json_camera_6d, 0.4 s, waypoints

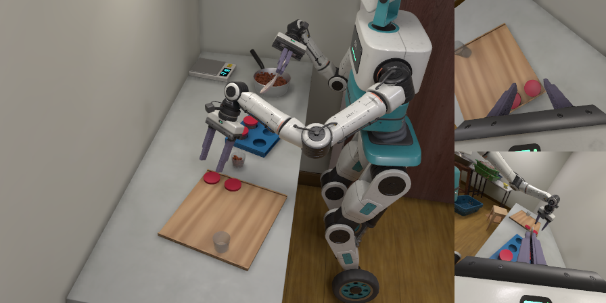R 203 -313 1765, -32 76 -56, -89 -45 -9, 3. L -53 37 1550, -32 88 35, -67 -47 57, 73. Base. Camera 1091, 1 -78 -63
{"right": {"position": [0.203, -0.313, 1.765], "rotation": [0.322, -0.471, -0.821, -0.890, -0.446, -0.094], "gripper": 0.003}, "left": {"position": [-0.053, 0.037, 1.550], "rotation": [-0.667, 0.052, -0.743, -0.673, -0.469, 0.572], "gripper": 0.073}, "base": [0.000, 0.000, 0.000]}

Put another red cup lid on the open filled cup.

{"right": {"position": [0.203, -0.313, 1.765], "rotation": [0.322, -0.471, -0.821, -0.890, -0.446, -0.094], "gripper": 0.000}, "left": {"position": [-0.054, 0.044, 1.556], "rotation": [-0.668, 0.050, -0.742, -0.671, -0.472, 0.572], "gripper": 0.073}, "base": [0.000, 0.000, 0.000]}
